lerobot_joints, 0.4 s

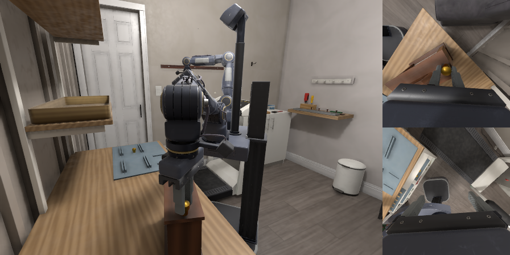R joints -1 5 15 93 -21 88 18, 388 -218 395, 0 0 -100, 0 -100 0, 110. L joints 85 46 -45 37 39 86 64, -27 800 208, 0 0 -100, 10 100 0, 25. Torso joints 584. Base. Camera -165 1108 471, 35 -90 -25, -93 -36 0
{"right_j1.pos": -1.2, "right_j2.pos": 5.3, "right_j3.pos": 14.9, "right_j4.pos": 93.3, "right_j5.pos": -20.6, "right_j6.pos": 87.6, "right_j7.pos": 18.2, "right_grip.pos": 100, "left_j1.pos": 84.8, "left_j2.pos": 45.5, "left_j3.pos": -45.4, "left_j4.pos": 37.5, "left_j5.pos": 38.9, "left_j6.pos": 85.9, "left_j7.pos": 63.8, "left_grip.pos": 23, "t1.pos": 584.1, "forward.pos": 0.0, "left.pos": 0.0, "turn_left.pos": 0.0}

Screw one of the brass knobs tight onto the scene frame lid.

{"right_j1.pos": -1.2, "right_j2.pos": 5.3, "right_j3.pos": 14.9, "right_j4.pos": 93.4, "right_j5.pos": -20.6, "right_j6.pos": 87.5, "right_j7.pos": 18.2, "right_grip.pos": 100, "left_j1.pos": 86.3, "left_j2.pos": 45.1, "left_j3.pos": -40.9, "left_j4.pos": 36.8, "left_j5.pos": 35.4, "left_j6.pos": 85.6, "left_j7.pos": 12.7, "left_grip.pos": 0, "t1.pos": 584.8, "forward.pos": 0.0, "left.pos": 0.0, "turn_left.pos": 0.0}
